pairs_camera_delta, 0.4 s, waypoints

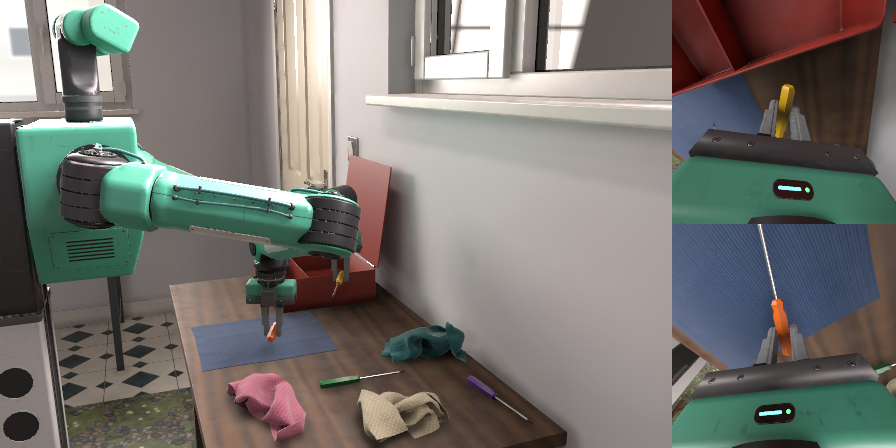R -148 250 1408, 1 97 23, 100 1 -9, 18. L 13 140 1609, 1 97 23, 99 2 -14, 18. Base. Camera 618, -2 -97 -23

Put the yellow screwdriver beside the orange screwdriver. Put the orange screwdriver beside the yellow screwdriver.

R: position x=-7 y=-3 z=+10 rotation rx=-0.3 ry=-15.1 rz=-3.5 grip=-18 | L: position x=-31 y=-2 z=-1 rotation rx=-0.5 ry=-11.7 rz=-2.4 grip=-18 | base forward=+0 left=+0 turn_left=+0.0
